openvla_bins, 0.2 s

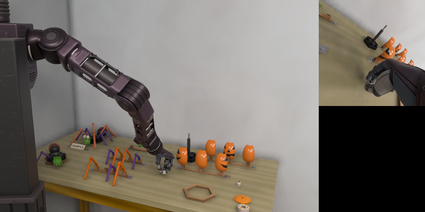R 18 268 1331, 0 97 24, 80 -14 58, 8, tips 13 28 104, 20 48 106, 5 49 105, -8 34 51, -17 33 47. Base. Camera 611, 0 -97 -24

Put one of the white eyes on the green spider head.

128 117 125 128 128 128 0 128 128 128 128 128 128 128 128 128 127 128 127 128 128 127 128 128 128
